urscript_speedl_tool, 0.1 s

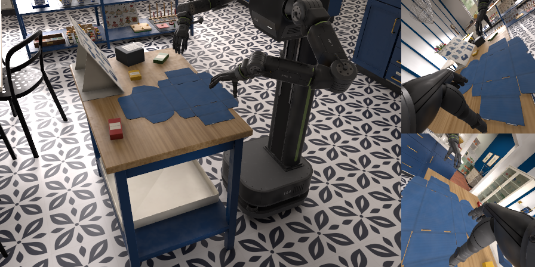R -80 723 1684, -4 98 -20, -18 -20 -96, 81, tips 13 -10 103, 18 89 104, 3 90 105, -11 90 102, -24 88 86. L 97 723 1291, -18 98 12, 84 21 -50, 81, tips 13 10 103, 18 -89 104, 3 -90 105, -11 -90 102, -24 -88 86. Base. Camera 1651, 0 59 81, 100 0 0

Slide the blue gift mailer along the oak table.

speedl(in_tool([0.000, 0.000, 0.000, 0.00, 0.00, 0.00]), a=5) # right
rq_move(0) # right
set_thumb([0.000, 0.000, 0.000]) # right
set_index([0.000, 0.000, 0.000]) # right
set_middle([0.000, 0.000, 0.000]) # right
set_ring([0.000, 0.000, 0.000]) # right
set_little([0.000, 0.000, 0.000]) # right
speedl(in_tool([0.000, 0.000, 0.000, 0.00, 0.00, 0.00]), a=5) # left
rq_move(0) # left
set_thumb([0.000, 0.000, 0.000]) # left
set_index([0.000, 0.000, 0.000]) # left
set_middle([0.000, 0.000, 0.000]) # left
set_ring([0.000, 0.000, 0.000]) # left
set_little([0.000, 0.000, 0.000]) # left
set_base([0.004, 0.065, 0.01])
